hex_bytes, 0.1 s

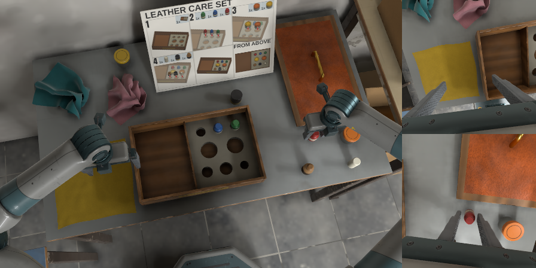R 385 1230 382, 0 100 0, 99 0 17, 45. L -246 1130 247, 0 100 0, 99 0 17, 128. Base. Camera 1264, 1 95 30, 100 -1 0

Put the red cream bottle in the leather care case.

7FF8008007FD80B800B31800800800800800800000800800800
